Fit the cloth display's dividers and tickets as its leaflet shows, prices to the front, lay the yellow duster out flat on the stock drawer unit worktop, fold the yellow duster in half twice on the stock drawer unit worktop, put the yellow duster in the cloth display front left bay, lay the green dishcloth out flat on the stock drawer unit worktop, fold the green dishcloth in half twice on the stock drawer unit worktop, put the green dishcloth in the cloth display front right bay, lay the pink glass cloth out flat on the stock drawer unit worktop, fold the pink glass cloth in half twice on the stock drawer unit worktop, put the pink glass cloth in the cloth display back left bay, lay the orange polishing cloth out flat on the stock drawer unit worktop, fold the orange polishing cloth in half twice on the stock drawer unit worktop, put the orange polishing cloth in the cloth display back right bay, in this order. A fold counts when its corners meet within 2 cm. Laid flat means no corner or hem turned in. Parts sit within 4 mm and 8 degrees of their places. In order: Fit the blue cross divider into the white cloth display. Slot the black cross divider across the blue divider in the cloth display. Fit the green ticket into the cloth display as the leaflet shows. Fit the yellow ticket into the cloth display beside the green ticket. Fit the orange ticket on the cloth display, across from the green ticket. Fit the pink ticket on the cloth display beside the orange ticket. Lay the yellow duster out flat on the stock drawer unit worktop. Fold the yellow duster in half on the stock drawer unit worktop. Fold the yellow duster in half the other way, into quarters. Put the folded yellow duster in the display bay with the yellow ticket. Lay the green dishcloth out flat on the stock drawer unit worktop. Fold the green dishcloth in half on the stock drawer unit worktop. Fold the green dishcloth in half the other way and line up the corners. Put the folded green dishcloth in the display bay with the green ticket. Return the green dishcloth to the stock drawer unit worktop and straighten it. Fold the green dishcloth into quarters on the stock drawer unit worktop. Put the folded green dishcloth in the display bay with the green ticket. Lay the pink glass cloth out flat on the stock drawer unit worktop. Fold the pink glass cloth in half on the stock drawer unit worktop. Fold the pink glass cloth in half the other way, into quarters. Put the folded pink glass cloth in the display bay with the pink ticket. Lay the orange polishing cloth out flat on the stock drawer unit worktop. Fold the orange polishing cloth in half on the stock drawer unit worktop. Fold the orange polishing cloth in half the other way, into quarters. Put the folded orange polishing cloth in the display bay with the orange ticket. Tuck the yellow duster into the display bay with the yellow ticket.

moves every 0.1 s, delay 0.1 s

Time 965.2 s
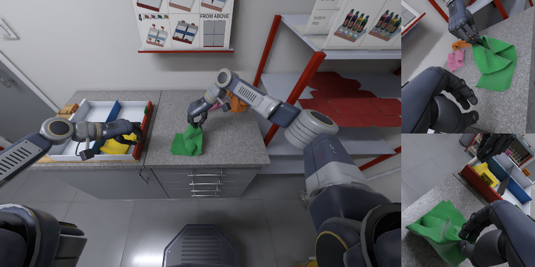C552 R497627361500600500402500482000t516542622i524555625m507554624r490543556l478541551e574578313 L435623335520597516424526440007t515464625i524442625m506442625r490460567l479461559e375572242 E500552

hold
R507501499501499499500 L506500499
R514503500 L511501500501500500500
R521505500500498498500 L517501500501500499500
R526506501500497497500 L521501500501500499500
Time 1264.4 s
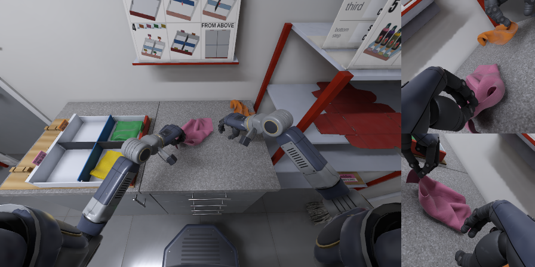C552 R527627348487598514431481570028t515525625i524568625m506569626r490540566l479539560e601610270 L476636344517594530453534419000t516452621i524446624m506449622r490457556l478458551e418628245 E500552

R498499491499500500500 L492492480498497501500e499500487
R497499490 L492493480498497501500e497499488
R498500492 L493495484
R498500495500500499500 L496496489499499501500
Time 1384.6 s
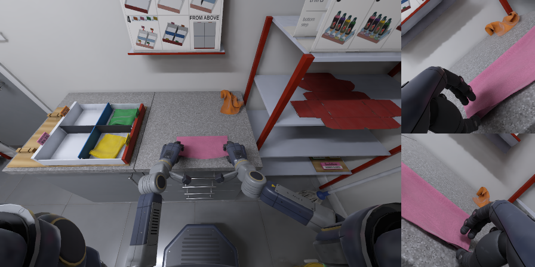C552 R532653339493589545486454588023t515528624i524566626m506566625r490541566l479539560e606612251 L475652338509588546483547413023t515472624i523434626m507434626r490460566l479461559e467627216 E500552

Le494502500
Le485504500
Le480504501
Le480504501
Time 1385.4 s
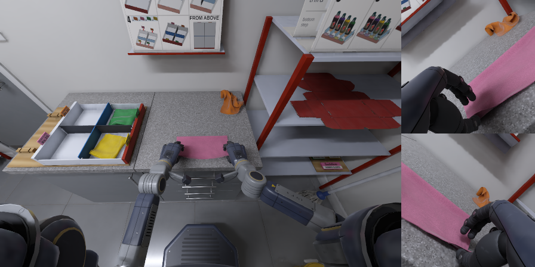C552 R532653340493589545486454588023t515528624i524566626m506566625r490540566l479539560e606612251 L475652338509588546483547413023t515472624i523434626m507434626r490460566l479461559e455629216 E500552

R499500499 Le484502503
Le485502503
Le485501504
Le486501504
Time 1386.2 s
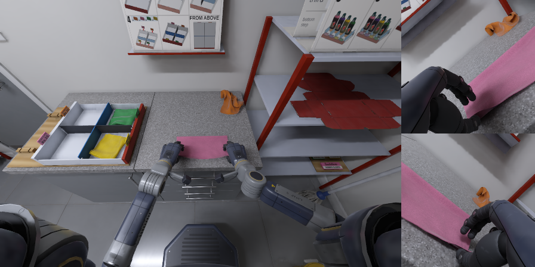C552 R532653339493589545486454588023t515528624i524566626m506566625r490540566l479539560e606612251 L475652338509588546483547413023t515472624i523434626m507434626r490460566l479461559e440630219 E500552

Le486500505
Le486499505
Le486499506
Le486499506
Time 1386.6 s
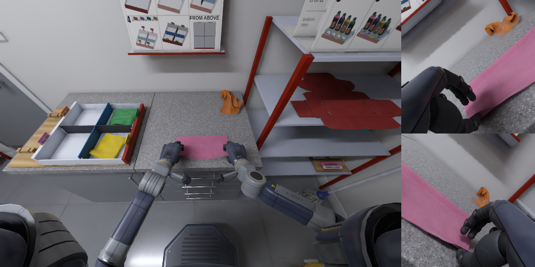C552 R532653339493589545486454588023t515528624i524566626m506566625r490540566l479539560e606612251 L475652338509588546483547413023t515472624i523434626m507434626r490460566l479461559e436630221 E500552

Le485499507
Le484498508
Le484497508
Le483497509
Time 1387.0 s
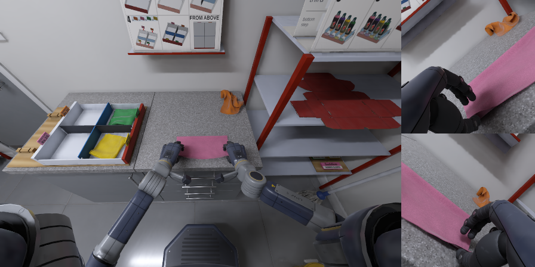C552 R532653339493589545486454588023t515528624i524566626m506566625r490540566l479539560e606612251 L475652338509588546483547413023t515472624i523434626m507434626r490460566l479461559e427629224 E500552

Le482496510
Le482496511
Le481495513
Le479494515
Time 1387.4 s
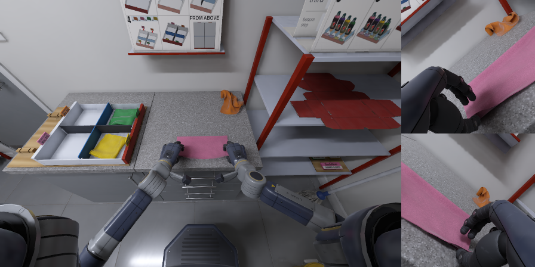C552 R532653339493589545486454588023t515528624i524566626m506566625r490540566l479539560e606612251 L475652338509588546483547413023t515472624i523434626m507434626r490460566l479461559e421627228 E500552

Le481493514
L500499499
hold
hold
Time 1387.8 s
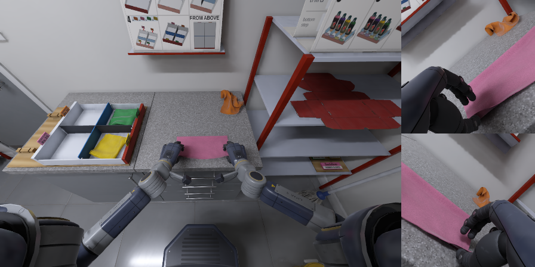C552 R532653339493589545486454588023t515528624i524566626m506566625r490540566l479539560e606612251 L475652338509588546483547413023t515472624i523434626m507434626r490460566l479461559e414625233 E500552

R501498496t500502500i500497500m500497500 L500499496t500498500i500503500m500503500
R501497494501499500500t500501500i500499500m500499500 L500499494500501500500t500499500i500502500m500501500
R502495492501498500500 L500497492501502500500i500501500
R502494492501497501500t500499500i500501500 L500494491501503500500t500501500i500499500
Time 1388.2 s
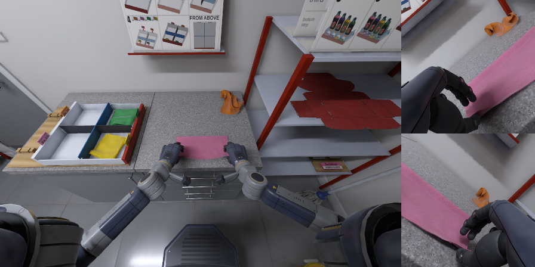C552 R532652338492589546485454587020t515529624i524564626m506565625r490540566l479539560e607612250 L475652337510588546482547413020t515471624i523436626m507435626r490460566l479461559e413624232 E500552

R502491494501496501500i500501500m500501500 L499492493500503500500i500498500
R502489495500496500500m500500499 L498490496500503500500i500499500e487493505
R503489496500496500500m500499500 L496489497500503500500e486492506
R503489497500495500500i500499500m500499500 L496489497500504500500t500499500i500501500m500501500
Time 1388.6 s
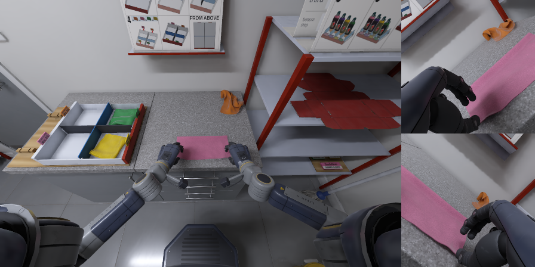C552 R533649336489588546480453586022t515528624i524565626m506565625r490540566l479539560e611607249 L475648335512588546478547415022t515472624i523435626m507435626r490460566l479461559e408622232 E500552

R504489499500494500500t501505499i500497499m500498499l500500499 L495489498500505500500t501495499i500504499m499503499r500500499
R504489500500493500500t500503500i500497500m500498500l500501500 L494489499499506500500t500497500i500503500m500503500r501500500
R506490500499492500500t500505499i500498499m500498499l500500499 L493490500499506500500t500495499i500503499m500503499r500500499
R506490501499492500500t500500501i500498501m500498501l500500501 L493490501500506500500t500499500i500501500m500502500r500500501
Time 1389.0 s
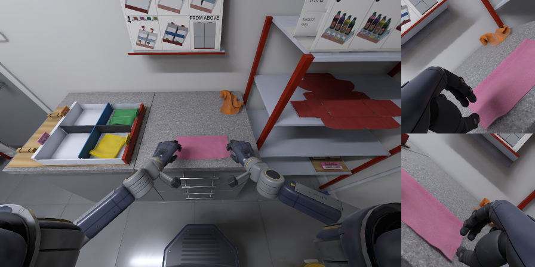C552 R535644336484589544471454584016t515532624i524562625m506563625r490540566l479539559e618597251 L472643334516589543470546416015t515468624i523438625m507438625r490460566l479461559e399615236 E500552

R505489501500493500500t500502500i500499500m500499500l500500499 L493490501500506500500t500498499i500502499m500502499r499500500
R505489500500493500500t501507498i499496499m500497499r500501498l500501498 L493490500499506500500t501493498i500504499m500504499r500500498l500500498
R504491500500494500500t500502500i500498500m500499500r501500500l500501500 L495491499500505500500t500501500i501500500m500501500r500499500l500500501
R503494500500496500500t500507498i500496499m500496499r500500499l500500499 L497494499500504500500t500495499i500502500m500503499r500500499l500500499e492491503
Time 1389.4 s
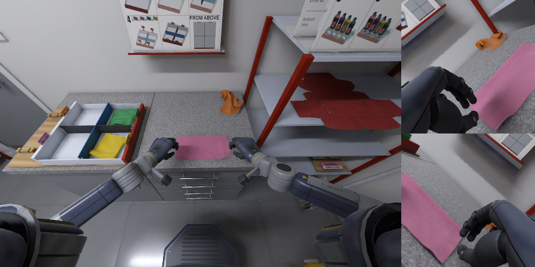C552 R537639336480589541462454580008t516537623i523559625m506560624r490540565l479540558e622587253 L470639335519589541463546419007t516464623i523441624m506441624r490460565l479461558e390607241 E500552

Rt500499500i500501500m500500501r500500501l500499501 L498497500t499503502i500499501m500499501r500500501l500500501e498497501
Rt500497501i500501500r500500501 Lt500498500i499501500m500501500e500499501
Lt500503501i500499500m500498501r500500501
Lt500502501
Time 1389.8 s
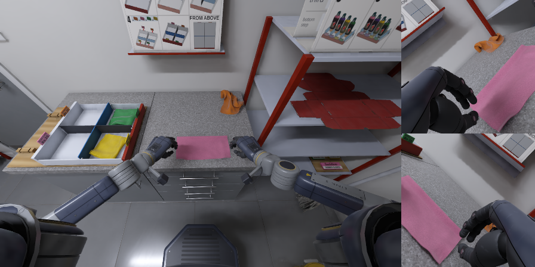C552 R538639336479589541461454580011t515535624i523560625m506560625r490540566l479539559e623586253 L469638335520589541462546420008t515464623i523441625m506441625r490460566l479461559e390606241 E500552

Li501499501 B499500500
B491497500
L500499498 B477492500
R501498496500500500500 B463487500
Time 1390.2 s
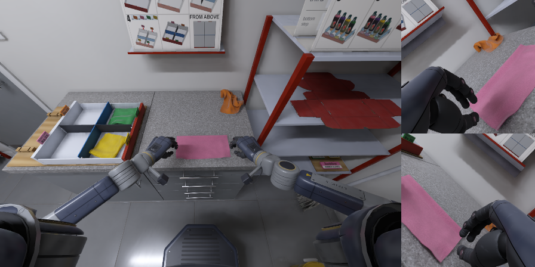C553 R538639335479589541461455580012t515534624i523560625m506560625r490540566l479539559e624586250 L470639333520589540462545419012t515467625i524440626m506440625r490460566l479461559e391606237 E500552

B457485500
B460486500
B471489500
B486495500
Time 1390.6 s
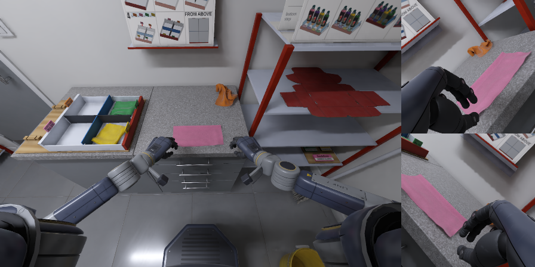C552 R537638338479589542461453579012t515534624i523560625m506560625r490540566l479539559e622586257 L469638336520589542462546420012t515467625i524440626m506440625r490460566l479461559e389606244 E500552

hold
hold
R498500501 L498501501500500500500
hold
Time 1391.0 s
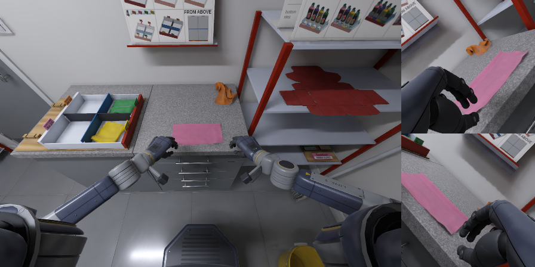C553 R538639336479589540461455580012t515534624i523560625m506560625r490540566l479539559e624586252 L470639334520589541462545420012t515467625i524440626m506440625r490460566l479461559e391606239 E500552

hold
hold
hold
L499501502
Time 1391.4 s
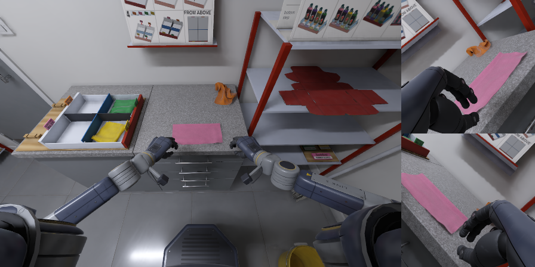C552 R538639336479589541461454580012t515534624i523560625m506560625r490540566l479539559e623586254 L469638335520589541462546420012t515467625i524440626m506440625r490460566l479461559e390606241 E500552

hold
hold
Le507508493
L500499498e516517485
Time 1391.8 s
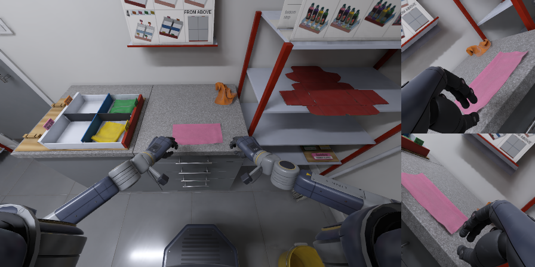C552 R538639336479589541461454580012t515534624i523560625m506560625r490540566l479539559e623586253 L469639335520589541461546420012t515467625i524440626m506440625r490460566l479461559e390606240 E500552

Le521520483
Le523520483
Le525520484
Le526519485
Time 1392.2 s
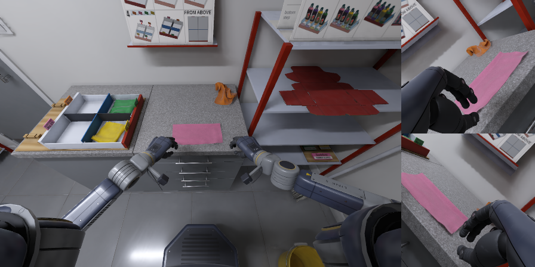C552 R538639336479589541461454580012t515534624i523560625m506560625r490540566l479539559e623586253 L469639335520589541462546420012t515467625i524440626m506440625r490460566l479461559e401617231 E500552

Le528518486
Le531517486
Le533516488
Le533514490
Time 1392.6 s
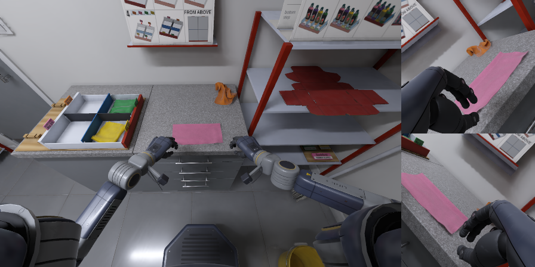C552 R538639336479589541461454580012t515534624i523560625m506560625r490540566l479539559e623586254 L469638335520589541462546420012t515467625i524440626m506440625r490460566l479461559e411622227 E500552

Le532512491
Le532510493
Le530509495
hold
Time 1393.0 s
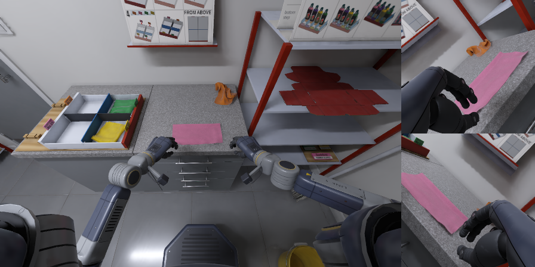C552 R538639336479589541461454580012t515534624i523560625m506560625r490540566l479539559e623586253 L469639335520589541462546420012t515467625i524440626m506440625r490460566l479461559e428628222 E500552

Le508502500
hold
hold
hold
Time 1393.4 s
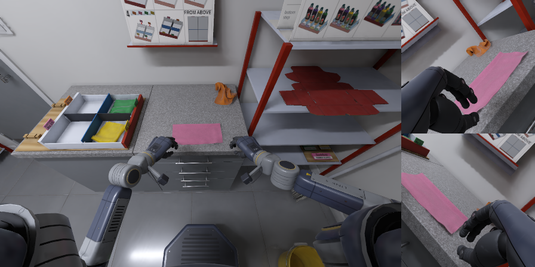C552 R538639336479589541461454580012t515534624i523560625m506560625r490540566l479539559e623586253 L469639335520589541461546420012t515467625i524440626m506440625r490460566l479461559e430629222 E500552

R498499503499500500500 L500499503499500500500
R497499507499500499500i500501500 L500499507499500501500
R495499512498499498500i501500500 L501499512498500501500
R494498515497499498500i500501500 L501499515497501501500t500499500i500501500m500501500
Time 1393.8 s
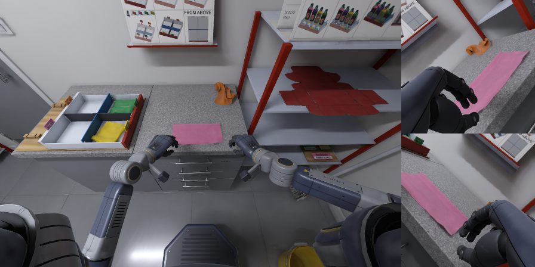C552 R536639340480590539460456580012t515534624i524560625m506560625r490540566l479539559e622583260 L469638338519590539461544419012t515467625i524440626m506440625r490460566l479461559e435631227 E500552

R493498515497499499500t500505499i500499500m500498499 L501499517497501502500
R493498515497500499500t500501500m500499500 L501498516497501502500
R493498515497500498500t500505499i500498500m500498499 L501498515497501501500
R492497515498499498500t500499500m500500501 L501498516497500501500
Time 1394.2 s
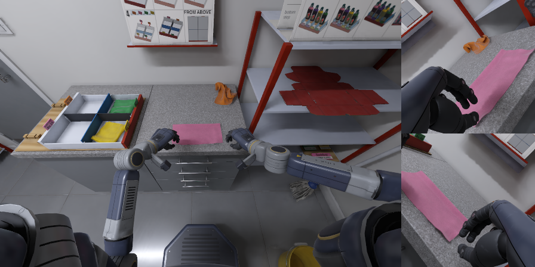C552 R534638346482592534458462582008t515536624i524559625m506559625r490540566l479539559e620577273 L470638345518592535459539418010t515466625i524441626m506441625r490460566l479461559e448634237 E500552

R492497515498499498500t500503500m500499500 L500498517497500502500
R493498516497499498500t500497500i500501500m500501500 L500498516497501502500t500499500i500501500m500501500
R493498516497499499500t500498500i500500501m500499500e488480526 L501498516497501502500
R492497515497500499500t500499500i500501500m500501500 L501499516498500502500
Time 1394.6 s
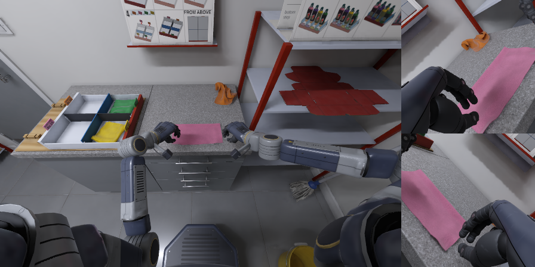C552 R530638353484594530456466583009t515536624i524559625m506559625r490540566l479539559e616569284 L470638353516594530457534416009t515465625i524442626m506441625r490460566l479461559e460633249 E500552

R492498515497500498500t500505499i500498499m500498499r500500499 L501499516498500502500
R492500515497499498500t500500501i500499500m500499500r500500501 L501500515497501502500
R493502515497499498500t500503499i500497499m500498499r500500499 L501502515497500501500
R494504514497500498500t500498501i500500501m500500501r500500501 L502504514497500502500
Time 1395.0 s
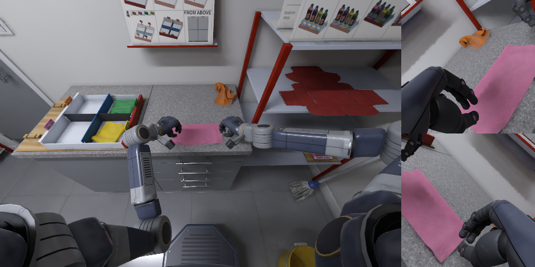C552 R527639360486596525454472584005t515537624i524558625m506557625r490540566l479539559e609562293 L471639360513596525456529415008t515465625i524442626m506442625r490460566l479461559e467630259 E500552

R493504514497500498500 L503504514497500502500e513493520
R493503514497500498500 L502503514497500502500e513492520
R493503515497500498500 L502503514497500502500
R493504515497500498500i500499500 L502503514497500502500t500499500i500501500m500501501
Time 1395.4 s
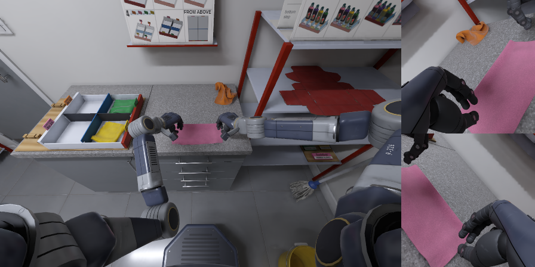C552 R525640367489597520454477586007t515536624i524558626m506558625r490540566l479539559e601556301 L472640366510597520455523414008t515465625i524442626m506442625r490460566l479461559e471626267 E500552

R493504515497500498500 L502504514497499502500m500501501
R493504515497500498500 L503505514497499502500m500501500
R493504514496500498500 L502505515497500502500
R493504514496500498500t500501500m500499500 L502504515497500502500
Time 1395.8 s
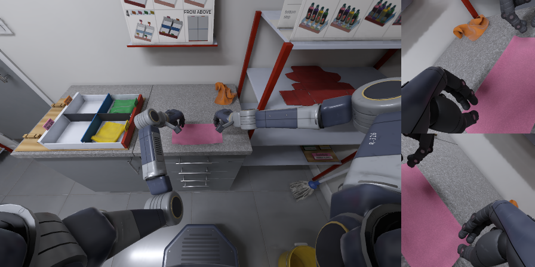C552 R522643374492599514453484587007t515536624i524557626m506558625r490540566l479539559e590549308 L473643373507599515454517413006t515464625i524443626m506443625r490460566l479461559e473622274 E500552

R493503515497501498500 L502504514497500501500
R494503514497501498500e466487512 L502504513497500501500
R495503510498500498500 L501502510497500502500
R496501507499500499500 L501501507
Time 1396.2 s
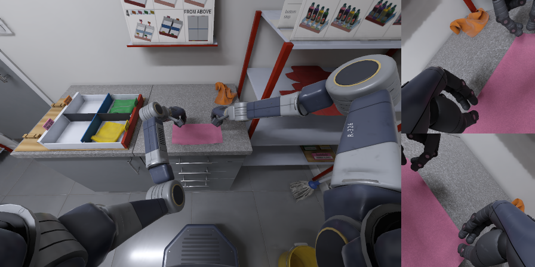C552 R519644380495599510453489588005t515537624i524557626m506557625r490540566l479539559e577543313 L474644379505599510454511412006t515464625i524443626m506443625r490460566l479461559e475618280 E500552

hold
L501499499500500500500
hold
L500499499
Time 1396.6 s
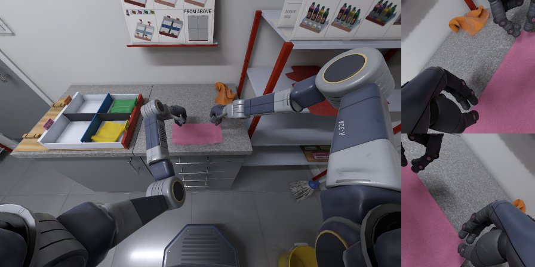C552 R519644381495599509453489588005t515537624i524557626m506557625r490540566l479539559e574541313 L474645380505599509454510412006t515464625i524443626m506443625r490460566l479461559e475617281 E500552

hold
R499500499
hold
hold
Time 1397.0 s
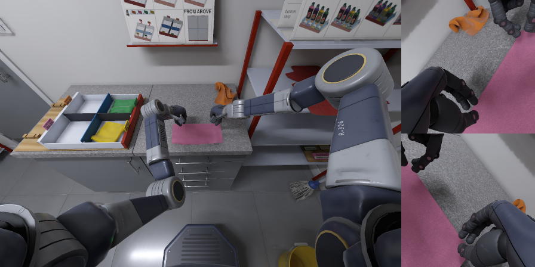C552 R519644381495599509453490588005t515537624i524557626m506557625r490540566l479539559e573541313 L474645380505599509454510412006t515464625i524443626m506443625r490460566l479461559e474617281 E500552

hold
hold
R500500497
R500500496
hold
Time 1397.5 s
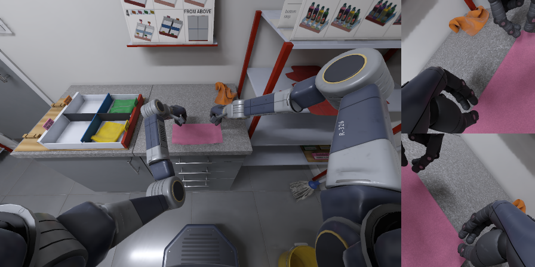C552 R519644380495599509453489588005t515537624i524557626m506557625r490540566l479539559e574542313 L474645380505599509454510412006t515464625i524443626m506443625r490460566l479461559e474617281 E500552

hold
hold
R499506498e502509502 L499506498
R499512498e507519502 L498512498
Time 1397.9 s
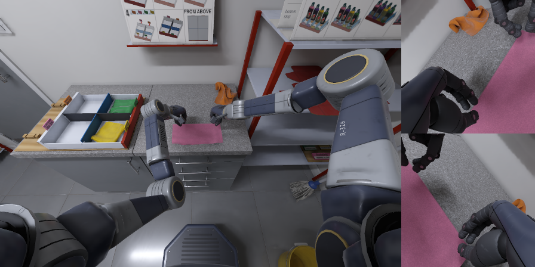C552 R519646380495599509453490588005t515537624i524557626m506557625r490540566l479539559e575544314 L474646380505599509454510412006t515464625i524443626m506443625r490460566l479461559e474618281 E500552

R500514499e510524501 L499515498
R501514499e509524500 L500514499
R500512498e506520500 L500511499
R500509498e504517500 L499509498
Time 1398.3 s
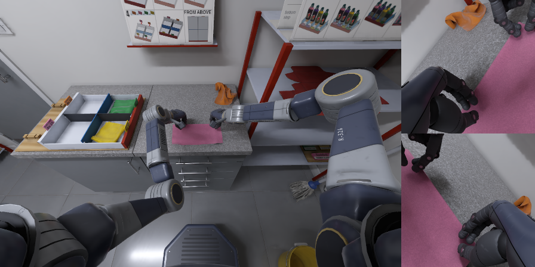C552 R519652380495599509453490588005t515537624i524557626m506557625r490540566l479539559e579553313 L474652379505599509454510412006t515464625i524443626m506443625r490460566l479461559e473619279 E500552

R499505498e502512500 L499505498
R499503498e501508500 L500503499
R499501500e500505500 L500500501
R499500502e498504501 L499499502
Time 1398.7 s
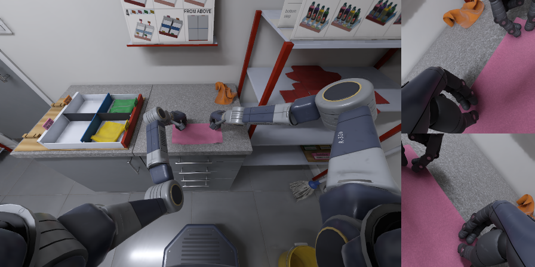C552 R519653381495599509453490588005t515537624i524557626m506557625r490540566l479539559e581557313 L474654380505599509454510412006t515464625i524443626m506443625r490460566l479461559e473619279 E500552

R499500502e498504501 L498499503
R498499502e497503501 L498499503
R497500502e497504501 L499500503
R497499503e497504501 L499499503
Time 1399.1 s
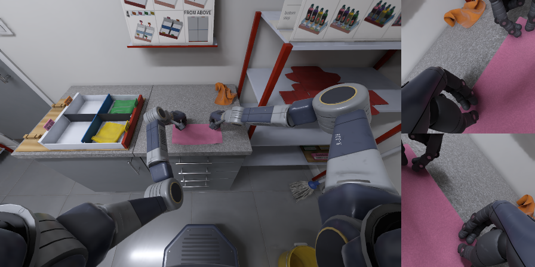C552 R518654382495599509453490588005t515537624i524557626m506557625r490540566l479539559e581559313 L473655381505599509454510412006t515464625i524443626m506443625r490460566l479461559e473619281 E500552

R498499502e498505501 L499499503
R498499501e499504500 L499499502
R499499500e498503501
R500498499e499500500
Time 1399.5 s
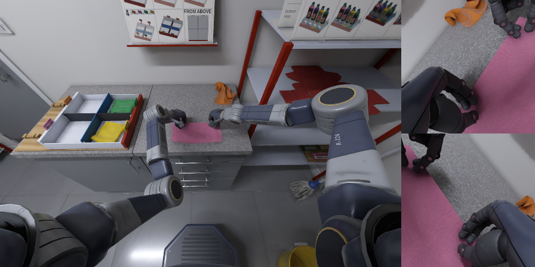C552 R518653383495599509453490588005t515537624i524557626m506557625r490540566l479539559e581560313 L473654382505599509454510412006t515464625i524443626m506443625r490460566l479461559e473618282 E500552

R500496498e500500500 L500496499
R500491498e505500498 L500491499
R500488497e506500497 L499487499e503499505
R499484498e505495498 L499483499
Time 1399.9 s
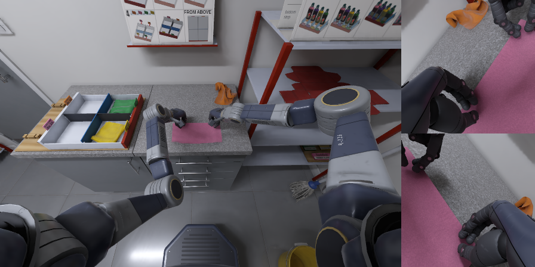C552 R518651384495599509453489588005t515537624i524557626m506557625r490540566l479539559e582559313 L473651383505599509454510412006t515464625i524443626m506443625r490460566l479461559e473617282 E500552

R499482499 L500482499
R500486498 L500486498
R499491498 L500491498
R499496498
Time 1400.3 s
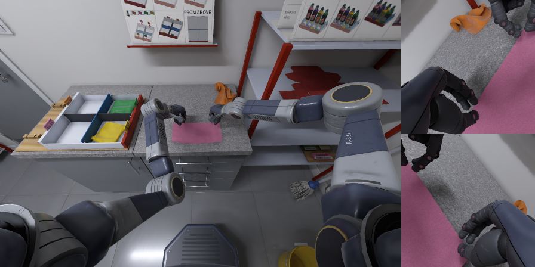C552 R518645384495599509453489588005t515537624i524557626m506557625r490540566l479539559e584557312 L473645383505599509454511412006t515464625i524443626m506443625r490460566l479461559e474616284 E500552

hold
hold
hold
Re505512498
Re510525495
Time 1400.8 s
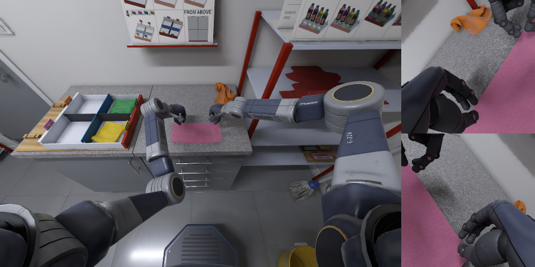C552 R518644384495599509453489588005t515537624i524557626m506557625r490540566l479539559e585558311 L473645382505599509454510412006t515464625i524443626m506443625r490460566l479461559e474616284 E500552

Re511532493
Re509533492
Re506534491
Re503534491
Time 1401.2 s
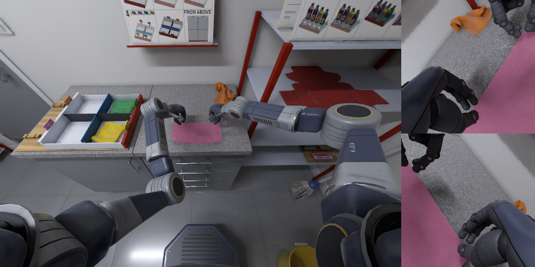C552 R518645383495599509453490588005t515537624i524557626m506557625r490540566l479539559e590572307 L473645382505599509454510412006t515464625i524443626m506443625r490460566l479461559e474616284 E500552

Re501533491
R499500499e498533491
Re496527492
hold
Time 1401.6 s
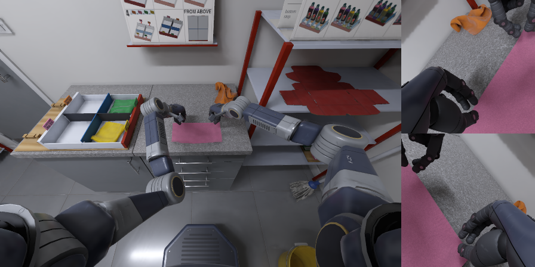C552 R518645383495599509453490588005t515537624i524557626m506557625r490540566l479539559e590585303 L473645382505599509454510412006t515464625i524443626m506443625r490460566l479461559e474616284 E500552

hold
hold
R501498495501498501500 L499497495501501499500
R503496491503495502500 L498495491503502498500
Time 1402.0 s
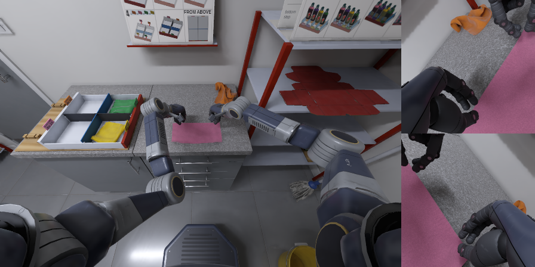C552 R518644383494599510452489587005t515537624i524557626m506557625r490540566l479539559e591586302 L473645382505599510454511412006t515464625i524443626m506443625r490460566l479461559e474616283 E500552

R504494486505493503500 L497494487505503498500
R506493483506492504500 L496493485505504497500
R507493482506492504500 L496492483505504497500
R506494482505492504500 L496493483505504496500
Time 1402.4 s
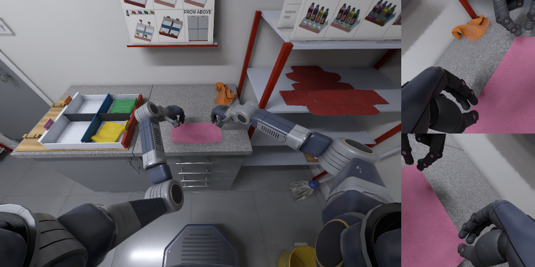C552 R520642377488598517444479580005t515537624i524557626m506557625r490540566l479539559e599589295 L472642376510598517450519416006t515464625i524443626m506443625r490460566l479461559e473620278 E500552

R505495483505491504500 L496495483505505496500
R504496483506491504500 L496496483505505496500
R501498482505491505500 L497499482506506496500
R499501481505492505500e510502486 L498501480506506495500
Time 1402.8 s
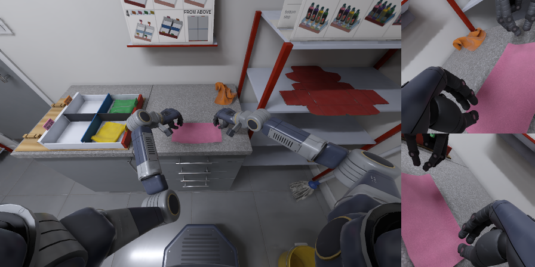C552 R522640370478595523435469569005t515537624i524557626m506557625r490540566l479539559e606590287 L471640369517596524445529422006t515464625i524443626m506443625r490460566l479461559e470625271 E500552

R498502481505492505500e508505485 L498502480506507495500
R498502482505492505500e505511484 L498502481505507496500
R498502486504493504500e502513485 L499502485504505496500
R499501490503495503500 L499501490503503497500
